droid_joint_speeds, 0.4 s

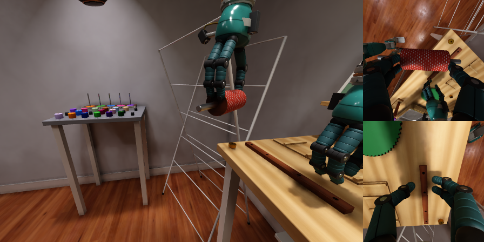R joints 92 24 -71 67 87 -88 -87, 518 9 928, -2 3 -100, -84 54 4, 34, tips 0 -26 146, 12 25 147, -12 25 146. L joints 102 67 -77 101 -74 91 57, 455 207 1063, -1 -1 -100, 100 2 -1, 93, tips 0 58 146, 12 -52 147, -12 -52 147. Torso joints 481. Base. Head 46 17. Camera 173 67 1082, 67 68 -30, 72 -70 0

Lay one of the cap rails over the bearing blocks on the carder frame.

[-0.17, -0.04, -0.06, 0.00, -0.13, 0.14, 0.00, 0.73, 0.000, 0.000, 0.000, 0.000, 0.000, 0.000, 0.000, 0.000, 0.000, 0.00, 0.00, 0.00, 0.00, 0.00, 0.00, 0.00, 0.38, 0.000, 0.000, 0.000, 0.000, 0.000, 0.000, 0.000, 0.000, 0.000, 0.000, 0.000, 0.000, 0.000, 0.00, 0.00]
